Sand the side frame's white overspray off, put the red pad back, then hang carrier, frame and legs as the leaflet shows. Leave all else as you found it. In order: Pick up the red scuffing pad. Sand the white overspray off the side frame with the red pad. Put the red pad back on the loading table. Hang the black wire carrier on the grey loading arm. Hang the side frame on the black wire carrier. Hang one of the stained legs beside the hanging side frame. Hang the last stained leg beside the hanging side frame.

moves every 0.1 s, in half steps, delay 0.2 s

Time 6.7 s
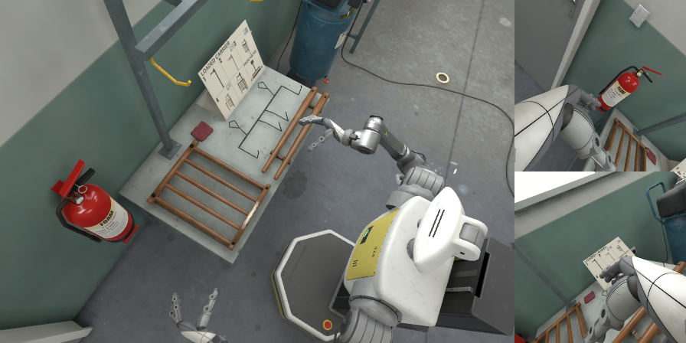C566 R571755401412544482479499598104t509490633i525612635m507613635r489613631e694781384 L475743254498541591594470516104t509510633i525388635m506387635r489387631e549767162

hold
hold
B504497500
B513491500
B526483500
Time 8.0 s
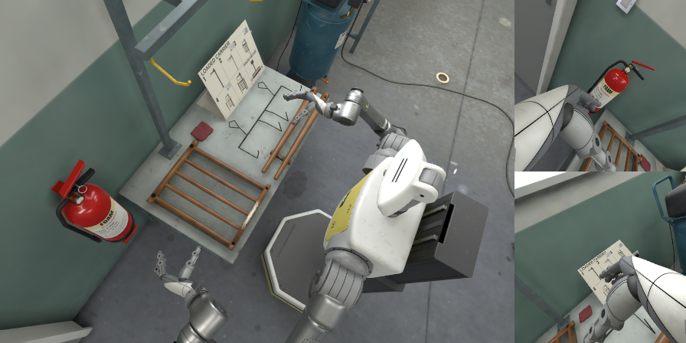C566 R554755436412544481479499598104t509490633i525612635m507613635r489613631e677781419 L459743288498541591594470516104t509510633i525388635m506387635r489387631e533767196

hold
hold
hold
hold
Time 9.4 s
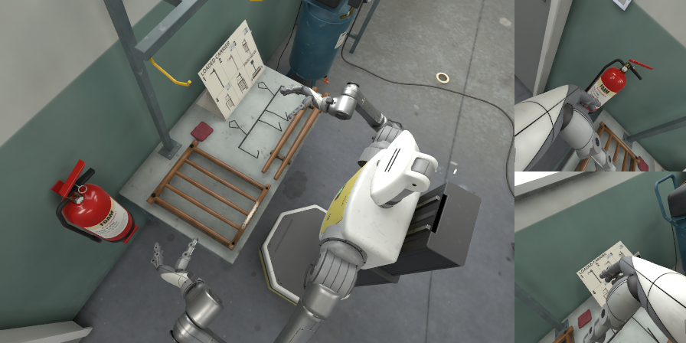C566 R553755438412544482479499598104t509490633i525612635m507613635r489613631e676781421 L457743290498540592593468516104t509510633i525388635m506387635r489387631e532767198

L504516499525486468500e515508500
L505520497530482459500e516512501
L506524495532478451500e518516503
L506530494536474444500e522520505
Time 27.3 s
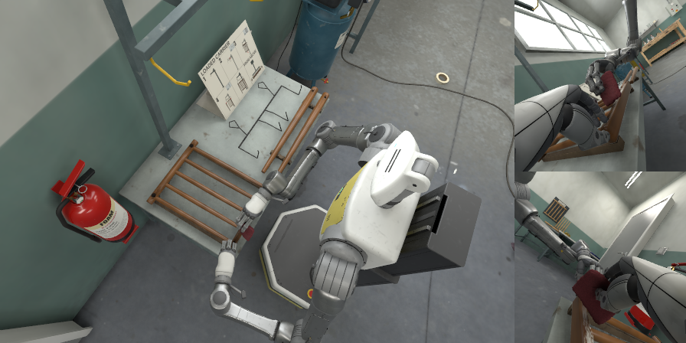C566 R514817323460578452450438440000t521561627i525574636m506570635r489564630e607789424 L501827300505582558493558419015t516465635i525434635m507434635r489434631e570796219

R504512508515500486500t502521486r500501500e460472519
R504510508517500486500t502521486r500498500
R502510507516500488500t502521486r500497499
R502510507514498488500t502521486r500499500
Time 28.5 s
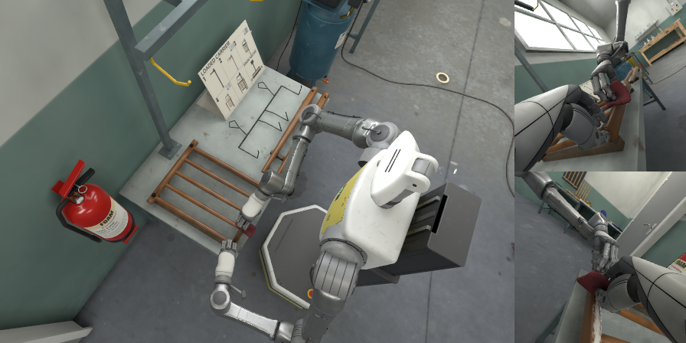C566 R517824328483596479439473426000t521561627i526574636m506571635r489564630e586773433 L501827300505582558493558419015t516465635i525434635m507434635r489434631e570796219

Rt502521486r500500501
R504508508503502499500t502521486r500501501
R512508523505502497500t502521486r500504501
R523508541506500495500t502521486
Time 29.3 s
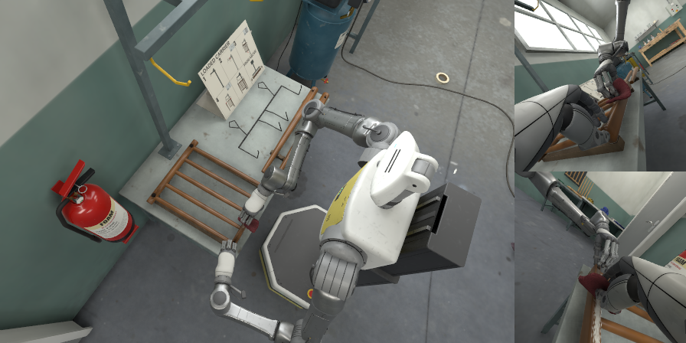C566 R523824338485597482438476425000t521561627i526574636m506572635r489567631e593768441 L501827300505581558493558419015t516465635i525434635m507434636r489434631e570796219

R544510579506500494500t502521486r500497499
R545510577t502521486r500499500 Lm499505499
R538510566506500495500t502521486e536454539
R525510546t502521485r500501500
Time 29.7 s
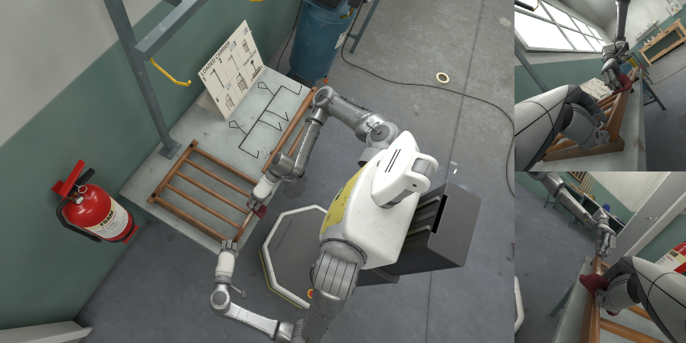C566 R531824352487598484438479425000t521561627i526574636m506572635r489563630e601761450 L501827300505581558493558419015t516465635i525434635m507434636r489434631e570796219

R504510508t502521485r500501500
R482510469501502498500t502521486
R467510439t502521486r500498500 Lt500499499m500504499
R458510420497500501500t502521486
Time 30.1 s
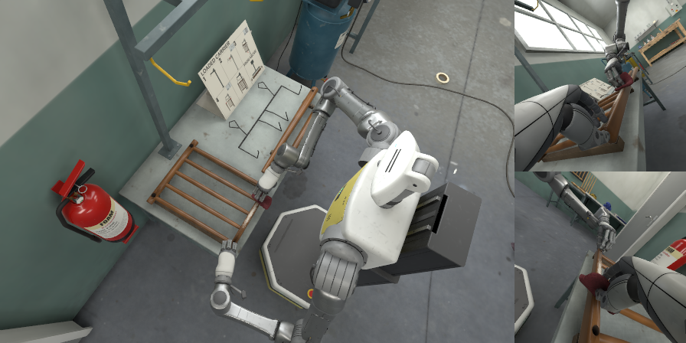C566 R535824360488598485438481424000t521561627i526574635m506572635r489564630e606755455 L501827300505582558493558419015t516465635i525434635m506434635r489434631e570796219

R452510412t502521486r500499500 Lm501503500
R452510412497500503500t501519488r500504501
R453502410t501520487r500505501 Lt500498500
R454502412496500505500t501520487r500502501
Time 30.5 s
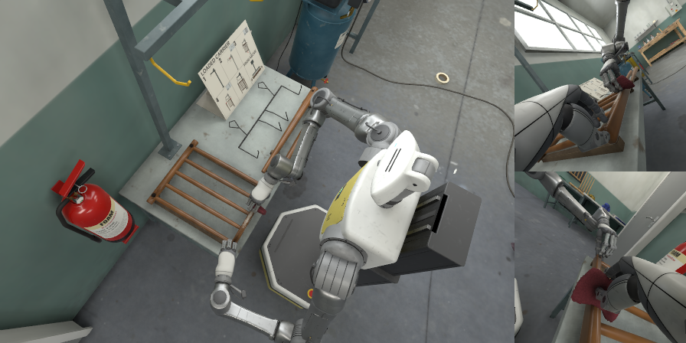C566 R525825343487598484437479425000t521562626i526574636m505570635r489563630e592767442 L501827300505582558493558419015t516465634i525434635m507434635r489434631e570796219

R460502427496500505500t501520487r500495499
R474500450t501520487e473518460
R498500493t501520487r500501500e495502494
R519502533500500500500t501520487r500505501
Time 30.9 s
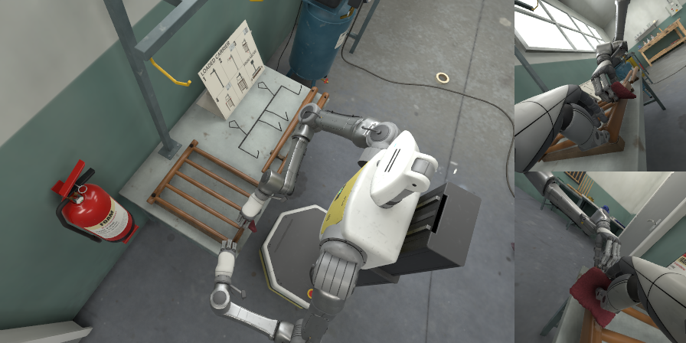C566 R516825327485597482438476425000t521562626i526574636m505569635r489563630e582773430 L501827300505582558493558419014t516464634i525434635m507434635r489434631e570796219

R537502564501500498500t501520487
R546502580503500497500t501519487r500498499 Lm499505499
R549502585503500497500t501519487r500494498
R548502586503500497500t501519487
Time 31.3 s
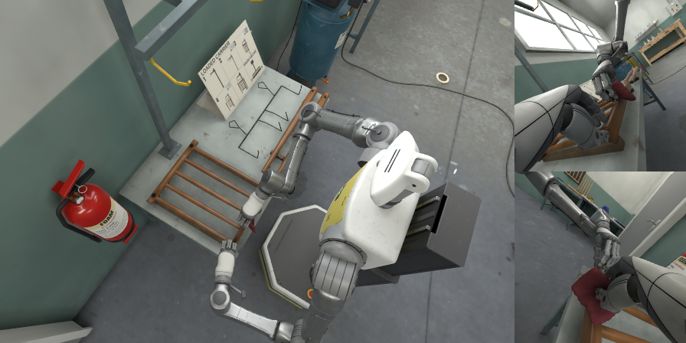C566 R521825335485597482438477425000t521562626i526574636m505569635r489567631e590769439 L501827300505581558493558419014t516464634i525434635m507434636r489434631e570796219

R550502589505500497500t501519487r500499500
R547502584506500495500t501519487r500504501
R539502571t501519487r500505502
R526502550503500497500t501519487r500502501
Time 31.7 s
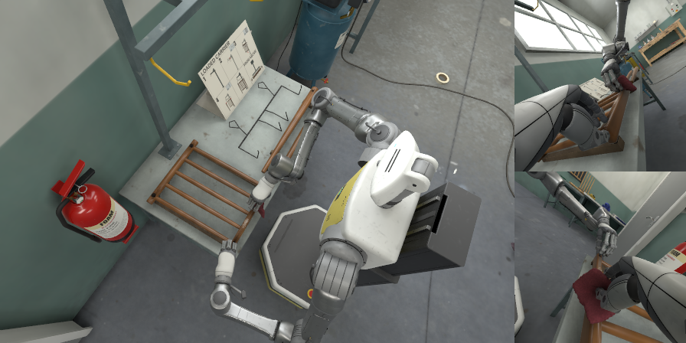C566 R532825353487598485437481425000t521563625i526575636m505569635r489562630e603760451 L501827300505581558493558419014t516464634i525434635m506434635r489434631e570796219

R504502508t501519487r500497499 Lt500500499m500505499
R481502467499500502500t501519487r500498499e469518480 Lt500500499
R463502436497500503500t501519487r500501500e451538462 Lt500499500
R454502419495500503500t501519487r500501500 Lt500499500
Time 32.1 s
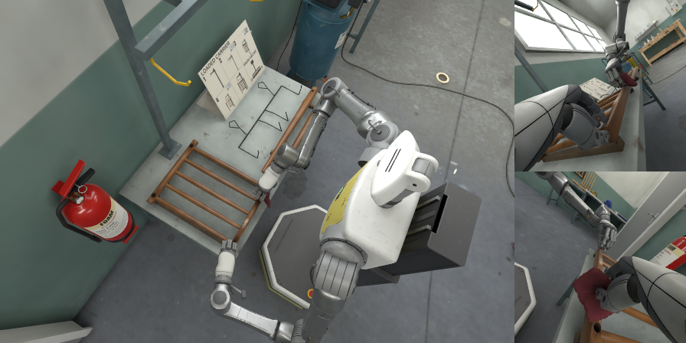C566 R535825360489598487437483425000t521562626i526574636m506569634r489563630e604757453 L501827300505582558493558419014t516465634i525434635m506434635r489434631e570796219

R450502411495500503500t501519487r500499500 Lt500496499i499503499m500503499r500503500
R450502411496500505500t501519487r500497499 Lt500494498i499504499m500502499r500506500
R452502412496500505500t501519487r500498500 Lt500495498
R455502415494500505500t501519487r500501500 Lt500495499
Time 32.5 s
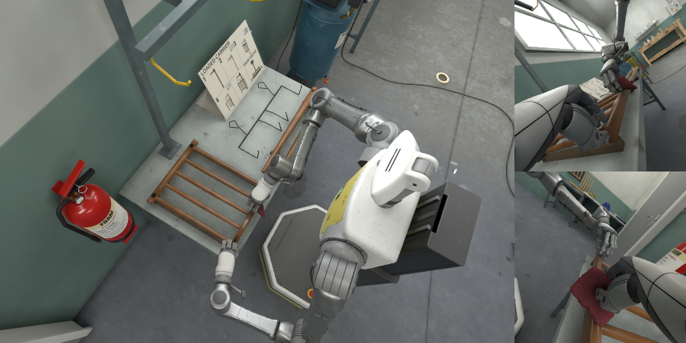C566 R525825343487598484437479425000t521562626i526574636m505569634r489564630e592767442 L501827300505582558493558419013t516464634i525436635m506434635r489435631e570796219

R462500427494500505500t501519487r500503501 Lt500496499
R474500450t501519487 Lt500496499
R495500490t501519487r500499500 Lt500496499
R516500530502500501500t501519487 Lt500497499
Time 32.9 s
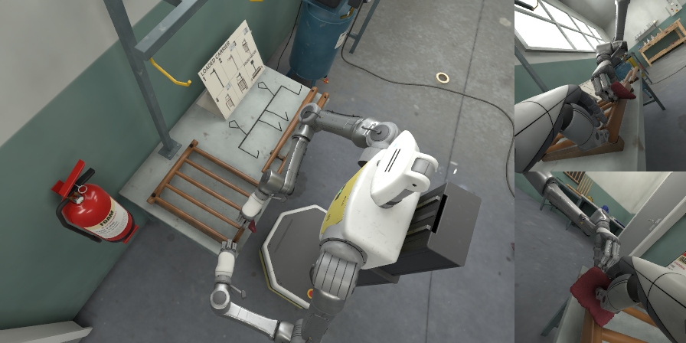C566 R517825327485597481438476426000t521562626i526574636m505569635r489565630e583774430 L501827300505582558493558419012t516463633i525435635m506433635r489440631e570796219

R534502559t501519487e533474548 Lt500497499
R543502576503500499500t501519487r500501500e543464562 Lt500497499
R546500581503500497500t501519487r500502501e552460562 Lt500497499
R547502584504500495500t501519488r500502500e555458559 Lt500497499
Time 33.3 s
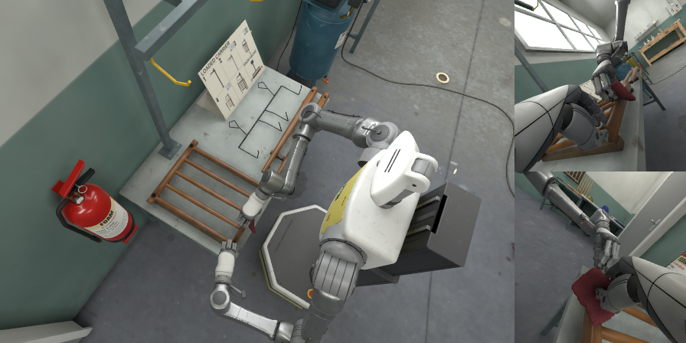C566 R520825332485597482437477426000t521563625i526575636m505569635r489563630e587771435 L501827300505582558493558419012t516462633i525435635m506433635r489440631e570796219

R546502586506498495500t501519488r500499500e555452559 Lt500497499
R545498583t501519487e556450555 Lt500497499
R542480574499500502500t501519487r500497499e557446551 Lt500497499
R531458560494502505500t501519487r500501500e557448545 Lt500497499
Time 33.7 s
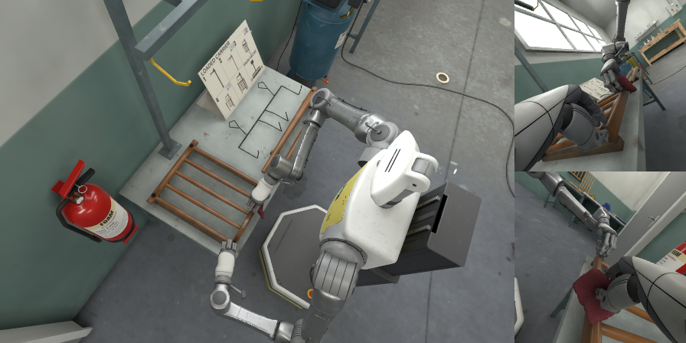C566 R531825352488598485437481424000t521562626i526575636m506569635r489564631e602760451 L501827300505582558493558419012t517462633i525435635m506433635r489440631e570796219

R504436535486504510500t501519487r500503501 Lt500497499
R472424514480506517500t501520487r500502501 Lt500496499
R441434502482510517500t501520487r500499500 Lt500496499
R420452494484514516500t501520486 Lt500496499
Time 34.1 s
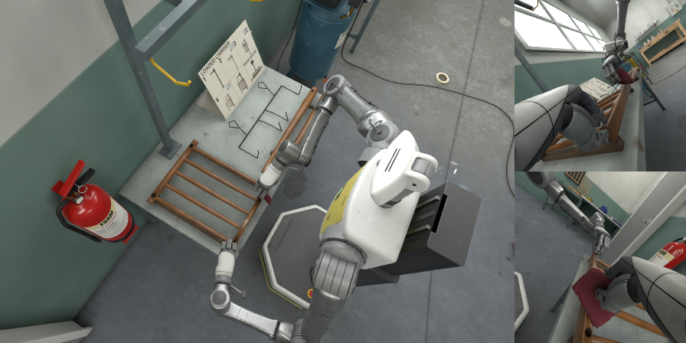C566 R534815362482596479437472428000t521562626i526574636m505569635r489565631e612753458 L501827300505582558493558419012t516463633i525435635m506433635r489440631e570796219

R413462491484516516500t502521486r500499500 Lt500496499
R418466493484516516500t502521486r500501500
R437472495488514513500t502521486r500502500
R458480495493510508500t502521486
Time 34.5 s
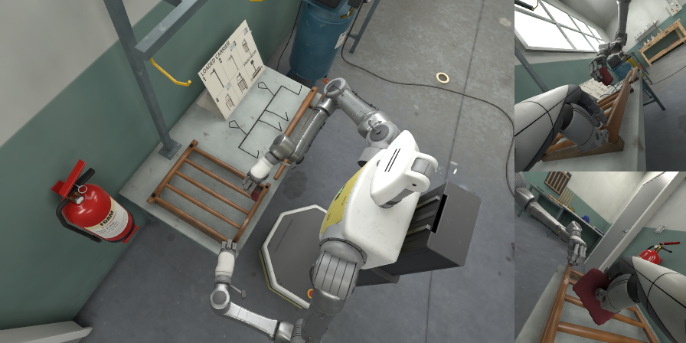C566 R517804361469590470434457438000t521562626i526574636m505569635r489564631e609761453 L501827300505582558493558419012t516463633i525435635m506433635r489440631e570796219

R480490498t502521486r500498499
R494496498499502504500t502521486r500495498
Rt502521486
Rt502521486r500499500
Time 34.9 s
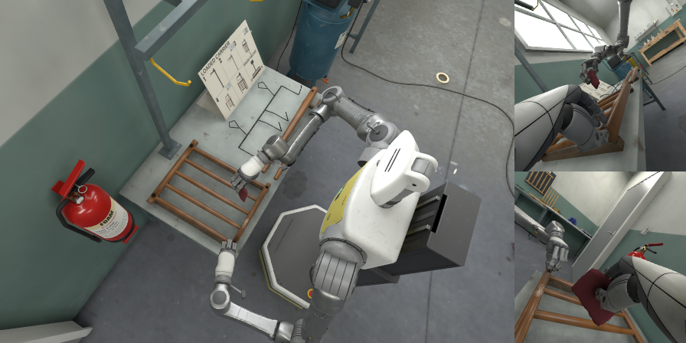C566 R508801361463587468433451444000t521561626i526574636m505569635r489564630e608765450 L501827300505582558493558419012t516463633i525435635m506433635r489440631e570796219

Rt502521486r500502501
Rt502521486
Rt502521486r500502501
R500500500t502521486r500501500
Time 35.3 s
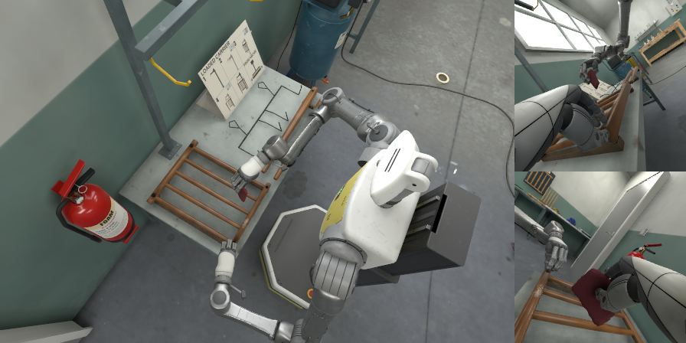C566 R508801361462587468433450445000t521561626i526574636m505569635r489562630e608765449 L501827300505582558493558419012t516463633i525435635m506433635r489440631e570796219

Rt502521486
Rt502521486
Rt502521486r500498499
Rt502521486r500497499
R508504488501498498500t502521486
R520516471504494495500t502521486r500499500
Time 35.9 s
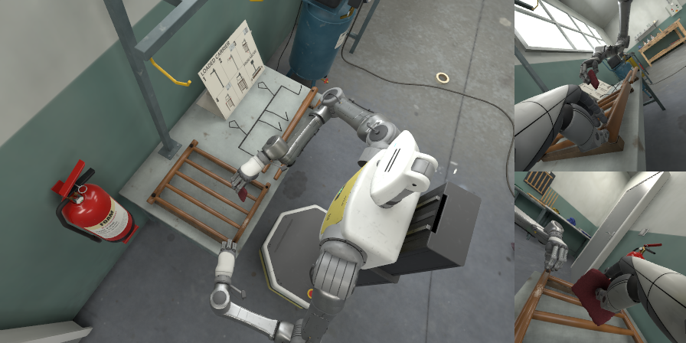C566 R508801361462587468433450445000t521561626i526574636m505569635r489562629e608765449 L501827300505582558493558419012t516463633i525435635m506433635r489440631e570796219

R533528449509492490500t502521486r500502501
R543538430512490487500t502521486
R544548420515488486500t502521486r500502501
R536552417515486486500t502521486e442516465
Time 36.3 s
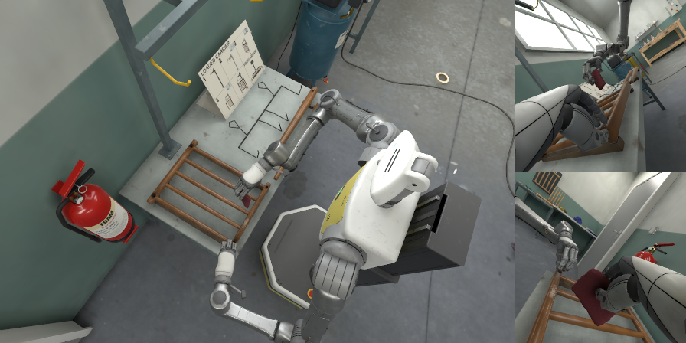C566 R515807350469591472433458438000t521561626i526574636m505569635r489563630e604768446 L501827300505582558493558419012t516463633i525435635m506433635r489440631e570796219

R519556420512486487500t502521486
R497562424510488488500t502521486r500501500
R484552436506492494500t502521486
R483536453501496498500t502521486
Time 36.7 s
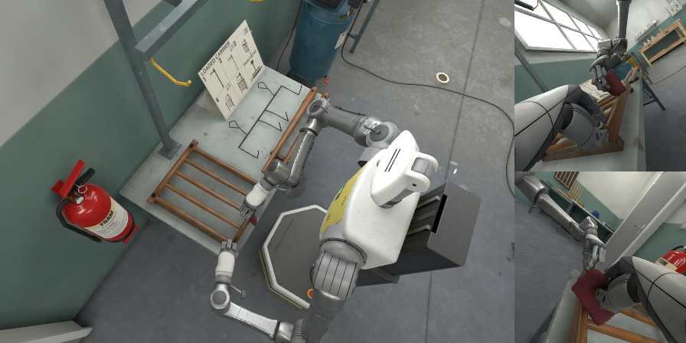C566 R519820333480596478436471429000t521562626i526574636m505569635r489564630e591773436 L501827300505582558493558419012t516463633i525435635m506433635r489440631e570796219

R476520455494500505500t502520486r500498499
R469510444491500508500t502520486r500497499
R469504440491500508500t501520486
R471502445491500508500t501520487r500499500
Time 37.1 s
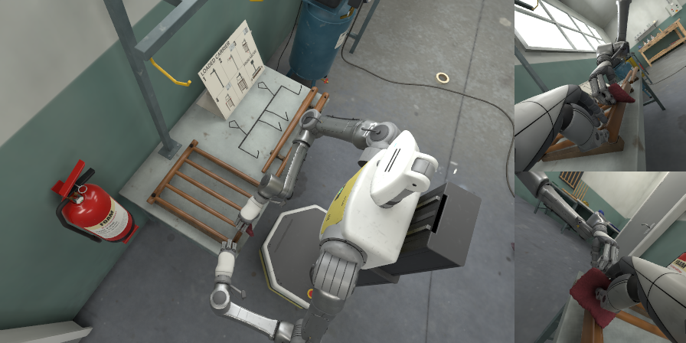C566 R514825322480595476438468428000t521562626i526574636m505569635r489563630e586779426 L501827300505582558493558419012t517463633i525435635m506433635r489440631e570796219

R487502475t501520487r500501501
R508500515502502501500t501520487r500502501
R526500550508502496500t501520487r500503501 Lt500497499
R536500572509500492500t501519487 Lt500497499
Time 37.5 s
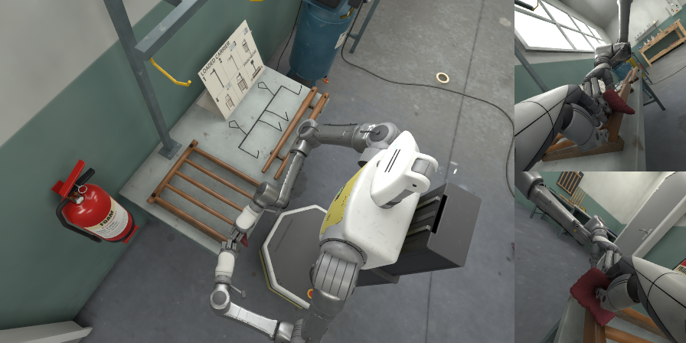C566 R511825316477594473439465429000t521563626i526575636m505569635r489563630e585783420 L501827300505582558493558419012t517462633i525435635m506433635r489440631e570796219

R541500582509500490500t501519487r501500500e515450572 Lt500497499
R545502583512500489500t501519487r500498499 Lt500497499
R539502575511500491500t501519487 Lt500497499
R533502563509500492500t501519487 Lt500497500
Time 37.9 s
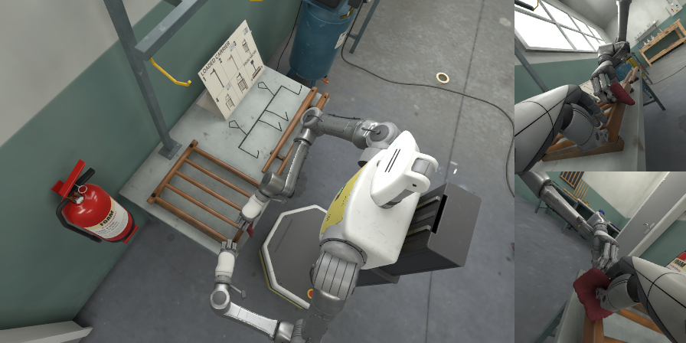C566 R519825331483596480437474427000t521563626i526575636m505569635r489564631e589774434 L501827300505582558493558419012t517462633i525435635m506433635r489440631e570796219

R513502531t501519487r500499500 Lt500497500
R492502491500500500500t501519487 Lt500497499
R475504459496500505500t501519487 Lt500497499
R463502436491500508500t501519487r500502501 Lt500497499
